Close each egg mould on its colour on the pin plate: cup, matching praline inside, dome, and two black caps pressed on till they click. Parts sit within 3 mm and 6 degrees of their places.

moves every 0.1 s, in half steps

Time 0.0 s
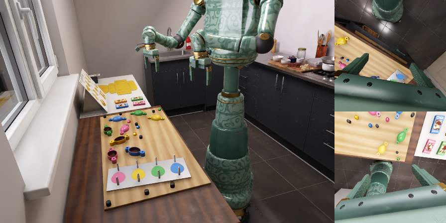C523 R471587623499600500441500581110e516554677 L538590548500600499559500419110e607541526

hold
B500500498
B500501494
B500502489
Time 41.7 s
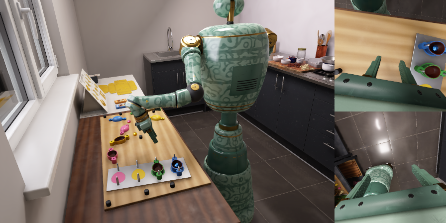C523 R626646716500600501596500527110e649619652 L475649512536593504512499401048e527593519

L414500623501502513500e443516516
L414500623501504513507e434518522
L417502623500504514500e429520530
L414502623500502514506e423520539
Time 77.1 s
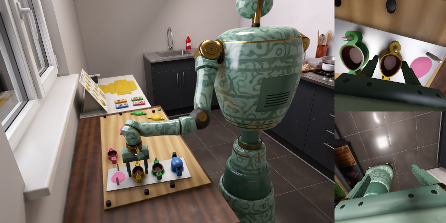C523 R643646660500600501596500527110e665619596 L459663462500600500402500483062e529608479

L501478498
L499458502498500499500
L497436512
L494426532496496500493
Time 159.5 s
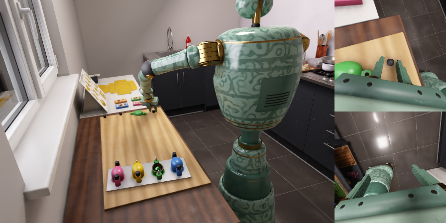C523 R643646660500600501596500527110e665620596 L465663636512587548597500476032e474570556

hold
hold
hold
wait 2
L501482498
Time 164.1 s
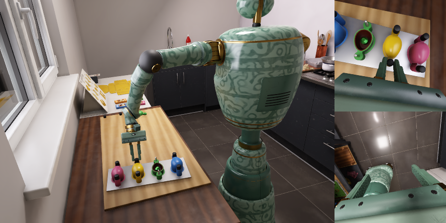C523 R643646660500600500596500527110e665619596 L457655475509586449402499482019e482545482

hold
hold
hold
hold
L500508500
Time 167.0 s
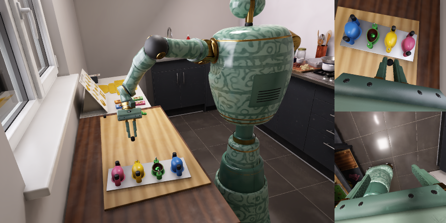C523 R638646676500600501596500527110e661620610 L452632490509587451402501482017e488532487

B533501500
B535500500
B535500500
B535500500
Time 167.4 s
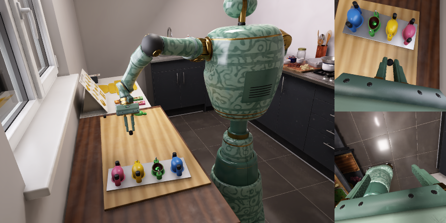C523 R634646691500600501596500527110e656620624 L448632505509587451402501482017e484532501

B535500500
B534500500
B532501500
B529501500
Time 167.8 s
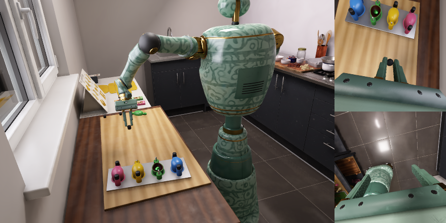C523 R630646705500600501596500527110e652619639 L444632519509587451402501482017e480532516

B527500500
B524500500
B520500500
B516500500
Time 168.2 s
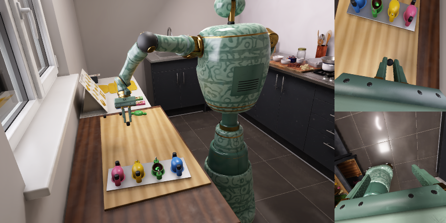C523 R627646715500600500596500527110e649619649 L441632529509587451402501482017e477532526

B512500500
B507500500
B503500500
hold
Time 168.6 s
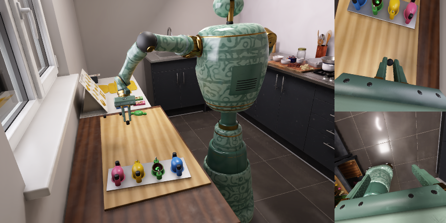C523 R626646717500600501596500527110e648619653 L440632532509587451402501482017e476532530

hold
hold
hold
L505500489500496500500
L509500470499492502500
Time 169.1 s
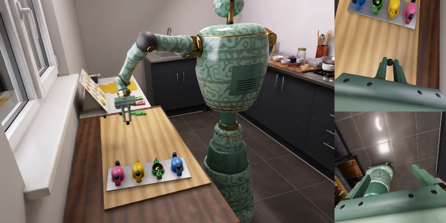C523 R626646717500600501596500527110e648619653 L441632531510587451402501481017e476532529

L517498435499484502500
L527498406500476500500e540498466
L533498388502470501500e546506461
L535502382500468500500e543510466
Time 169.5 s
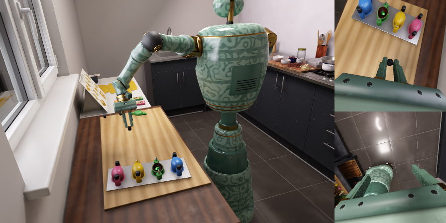C523 R626646717500600501596500527110e648619653 L446632512518587453406500465017e484531523

L533518381500470500500e533528471
L533538381499470502500e524552473
L533558386499470502500e517574477
L531570396499474502500e510590485
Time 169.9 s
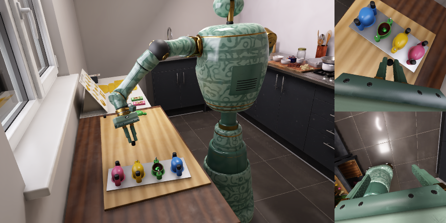C523 R626646717500600501596500527110e648619653 L454640486529587460418501443017e490542517

L520554427497482501500
L510530461497490501500
L501510487
L499502497
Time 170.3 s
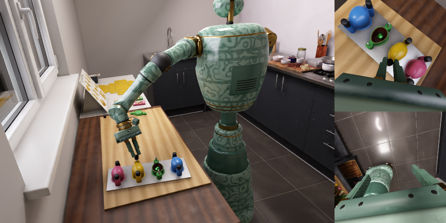C523 R626646717500600501596500527110e648619653 L458649475532587462424500435017e491553517

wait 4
L499498502
hold
hold
hold
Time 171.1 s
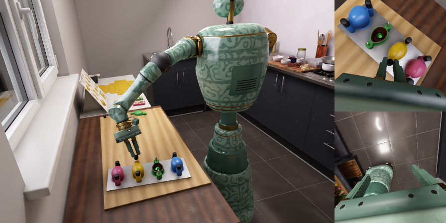C523 R626646717500600501596500527110e648619653 L457649475532587462423500436017e490553517

L499506502
L499510502
L500512500
L500512500
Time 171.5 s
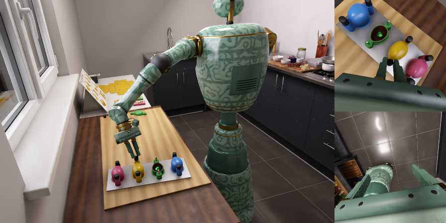C523 R626646717500600501596500527110e648619653 L457651475532587462423500436017e490555517

L500514500
L499516502
L498516499
L499520502
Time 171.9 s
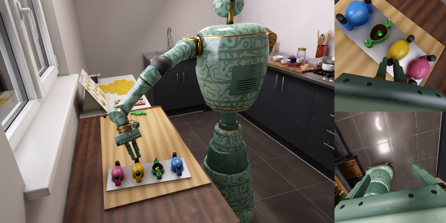C523 R626646717500600501596500527110e648619653 L457653475533586461423500436017e489558518

L499524502
L498528499
hold
hold
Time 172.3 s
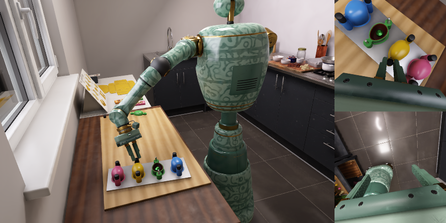C523 R627646717500600500596500527110e648619653 L457654475533586460423500436018e489559518

hold
L499512502
L499502502503500502510
L499500502503500502508
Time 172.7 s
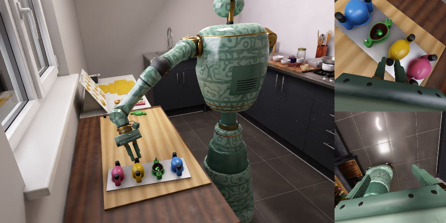C523 R626646717500600501596500527110e648620653 L457654476532586461423500436027e489558518

L502494501
L502482511502498501500
L500474526504496500507
L494476562505492503500
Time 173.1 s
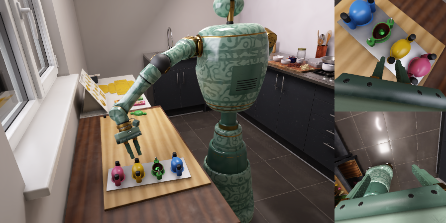C523 R626646717500600501596500527110e648619653 L457651478532587463424500435032e490554517

L490484601507486507507
L489492626509484508500
L487498636511484509506
L486502641511482509500e478478517
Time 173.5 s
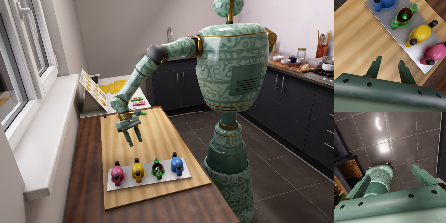C523 R626646717500600501596500527110e648619653 L454648504530591471432499427045e486544519

L487502639511482509507
L487500639511482509500
L486500641511482509507e467492526
L486502641510482511500e466500528
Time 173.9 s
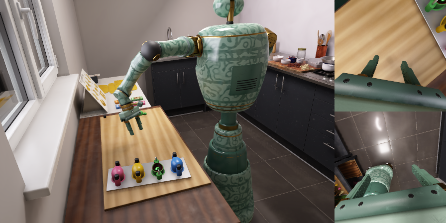C523 R626646717500600501596500527110e648619653 L451648531526594480441500419060e479541524

L486502641510482511506e462502533
L487500639509482513500e458508540
L486500638509484513500e459510542
L487500639509484513500e457514549
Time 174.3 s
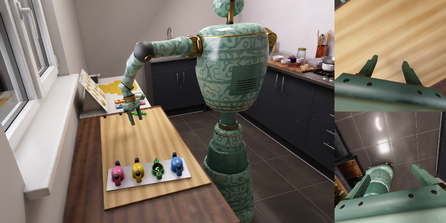C523 R626646717500600501596500527110e648619653 L447648565518598490454500411065e470543533

Re500500500 L488500637507482512500e455518556
L487500636507482512500e454520565
Re495498497 L486500638508482514503e455522571
L488502637506484513500e459526576
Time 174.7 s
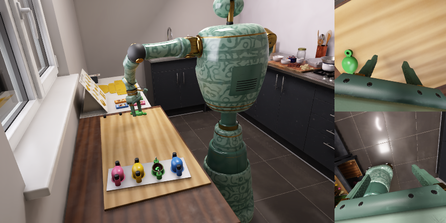C523 R626646717500600501596500527110e649620653 L444648596510599497466500406068e460547547

L487504636506484513500
L487516632506484513500
L487526617504484512500
L491524582502488508500
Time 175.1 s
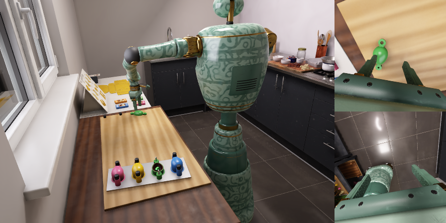C523 R626646717500600501596500527110e649620653 L441651622502600500476501403068e452553568

L495516544501494506500
L498508515
hold
hold
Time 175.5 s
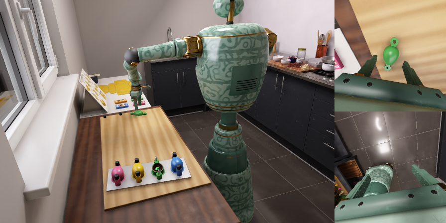C523 R626646717500600501596500527110e649620653 L440654631498600501480500402068e451556574

hold
hold
hold
L501500498
hold
L501500498
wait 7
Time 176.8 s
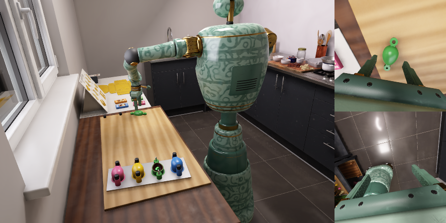C523 R626646717500600501596500527110e649620653 L440654631498600501480500402068e451555574

L501500498e502502497
Re497500498 Le503510492
hold
hold
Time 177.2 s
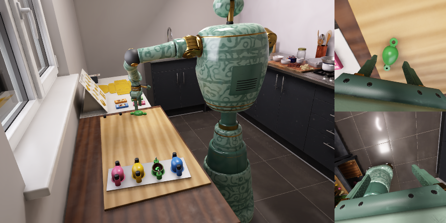C523 R626646717500600501596500527110e648619653 L440654631498600500480500402068e451557573

Le503504495
hold
Le503506495
Re494500498 Le503510492
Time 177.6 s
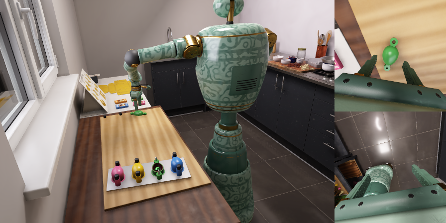C523 R626646717500600501596500527110e649619653 L440654631498600501480500402068e451558572

hold
Le503510492
hold
Le504514490
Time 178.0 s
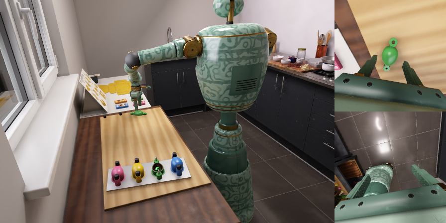C523 R626646717500600501596500527110e649619653 L440654631498600500480500402068e452560571

L500498500e505518489
Le507524485
Le510530480
Le514542478
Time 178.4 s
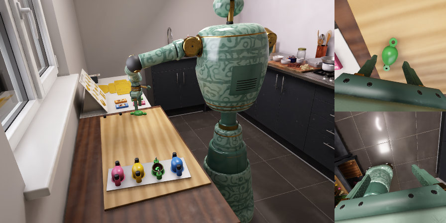C523 R626646717500600501596500527110e649619653 L440654631498600501480500402068e453565568

Le519554477
Le527566477
Le533574481
Le535570487
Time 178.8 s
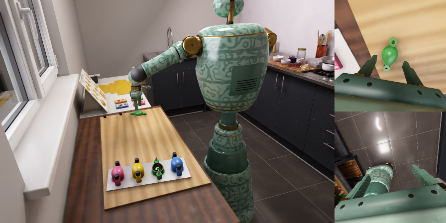C523 R626646717500600501596500527110e648619653 L440654631498600501480500402068e459579563

L500500500
hold
hold
L502512501501498498500
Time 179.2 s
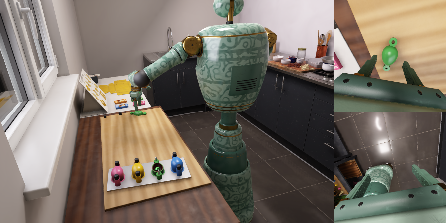C523 R626646717500600501596500527110e649619653 L440654631498600501480500402068e461584562

L501526503499498497500e511524509
L501536503
L502540501
L501534498
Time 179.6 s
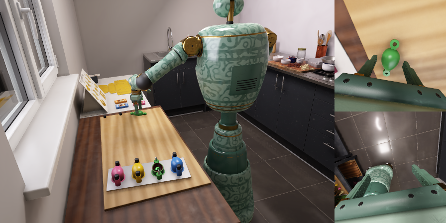C523 R626646717500600501596500527110e648619653 L440662631500600500481500402068e464589565

L500526500
L500514500
L500506500
hold
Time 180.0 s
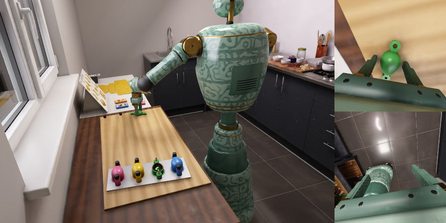C523 R626646717500600501596500527110e648619653 L440666631500600500481500402068e465592566

hold
L501498498500500500480
hold
L500500500
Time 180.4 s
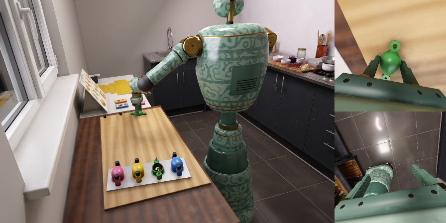C523 R626646717500600501596500527110e648619653 L440666631500600500481500402051e465592565

hold
hold
L500500500500500500496
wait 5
L502500501
hold
hold
hold
L499482497
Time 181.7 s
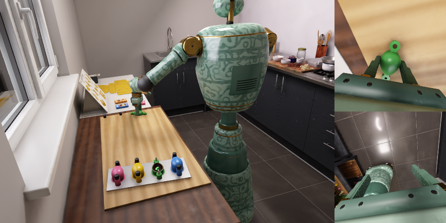C523 R626646717500600501596500527110e648619653 L440666632499600500481500402051e465592566

L500458493498502499500
L503430476498506499500e481448467
L511416453501510498500e490442441
L524438413499518497500e526476410
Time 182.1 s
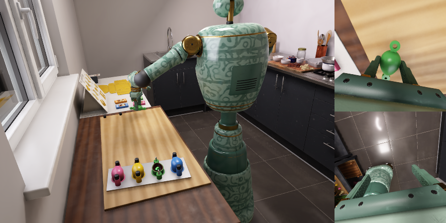C523 R626646717500600501596500527110e648619653 L441652626500600501477501403051e463582558

L531470377498524499500e571518389
L531490358500528500500e596524383
L531496354497530501500e609518392
L531498354497530501500e630532412
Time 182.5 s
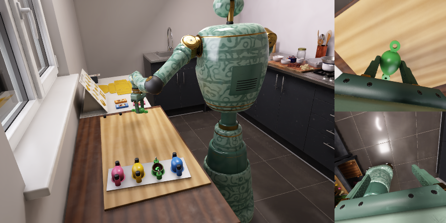C523 R626646717500600501596500527110e648619653 L448648598500600501457501410051e482586533

L533500355497530501500e648546435
L534502353497528501500e651544456
L536502354497528501500e639532475
L536502354498530499500e625520487
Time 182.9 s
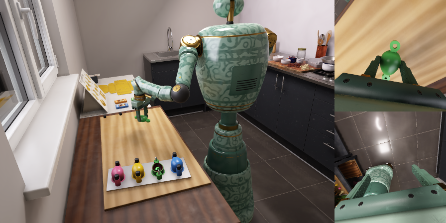C523 R626646717500600501596500527110e648620653 L456648566500600501438500422051e515595523

L535500356498530499500e610516499
L535500356498530499500e593512507
L537502353497530501500e575502505
L539502354497530501500e559490500
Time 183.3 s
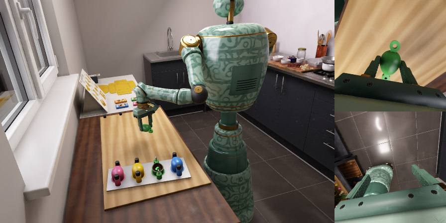C523 R626646717500600501596500527110e648620653 L463648535500600501422500438051e535597523

L537502356498530499500e543486496
L536500354498530499500e528486494
L536500354497530501500e514486492
L537500353497530501500e500490493
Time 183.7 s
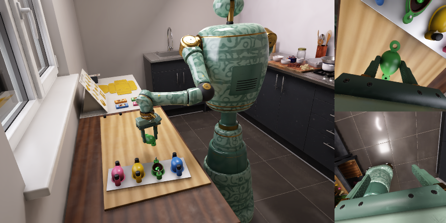C523 R626646717500600501596500527110e648620653 L471648503500600500409500458051e541593522

L537500356498528499500e479500496
L538508363498528499500e465500495
L532516376497526501500e459488486
L524516411497518501500e466484486
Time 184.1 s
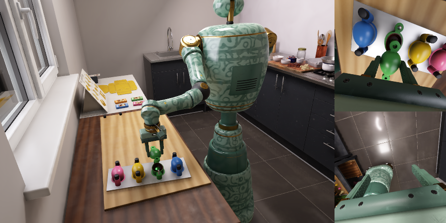C523 R626646717500600501596500527110e648620653 L478650473500600501403500478051e534591519

L515510450497510501500e478492493
L508506479e492496497
L506504494498502499500e498500499
hold
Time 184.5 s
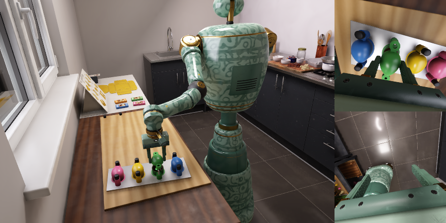C523 R626646717500600501596500527110e648620653 L480651467500600500402500482051e531590518

hold
L498508499
L498518499
L498516499
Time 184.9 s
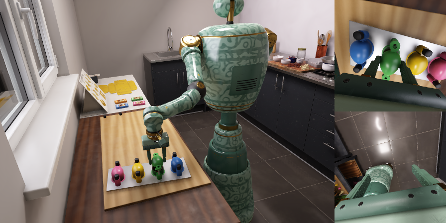C523 R626646717500600501596500527110e648620653 L480653467500600500402500482051e530591519

L498512499
L500514500
L502516501
L500516500
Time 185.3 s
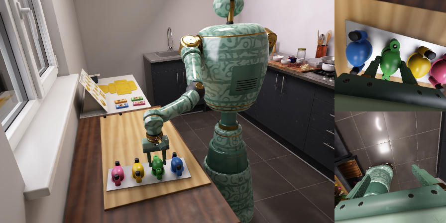C523 R626646717500600501596500527110e648620653 L480656467500600500402500482051e529592519

L500516500
L500510500
L500504500
L500502500
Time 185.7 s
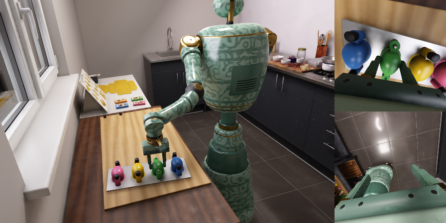C523 R626646717500600501596500527110e648620653 L480659467500600500402500482051e528592520

hold
hold
L500500500
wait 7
L500500500500500500511
hold
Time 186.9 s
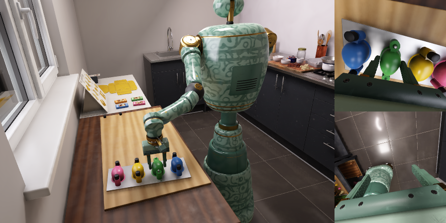C523 R626646717500600501596500527110e648620653 L480659467500600500402500482062e528592520

hold
L500486500
L500468500
L495456516500504500500
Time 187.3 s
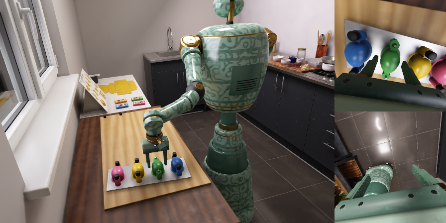C523 R626646717500600501596500527110e648620653 L480656467500600499402500482062e530591519

L484454540498510499494
L468466572494518498500
L454486606491528499496e525528521
L446498627489532498500e513534525
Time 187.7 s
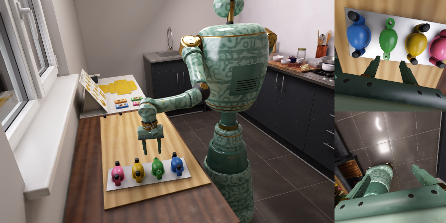C523 R626646717500600501596500527110e648620653 L473648482500600494400500496052e536594521

L442502632489532498496e500530522
L443504634490534501500e490528520
L444502633492534502496e478526519
L442502632492534502500e464526520
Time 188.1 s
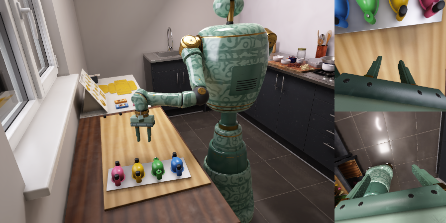C523 R626646717500600501596500527110e648620653 L462649507498599486402501518044e534600526

L441502633491534504496e454526520
L441500633491534504500e446524522
L444500633492534505496e437524529
L445502631492532505500e432522533
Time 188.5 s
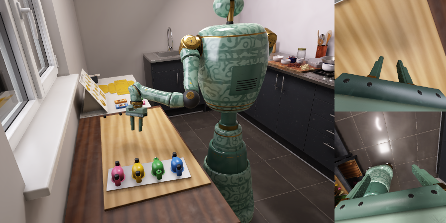C523 R626646717500600501596500527110e648620653 L448649540490597479411501546036e522606531

L443502630491532506497e426522538
L443500630491534506500e423520546
L445500631493534507500e422516552
L443500630493532507500e423510558
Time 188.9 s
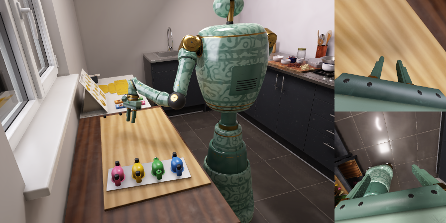C523 R626646717500600501596500527110e648620653 L435649569480595476425501567033e505610541

L444500628495532508500e423504562
L446500629495534508500e425498566
L445500631494534510500e427494570
L445500631495534511500e431486572
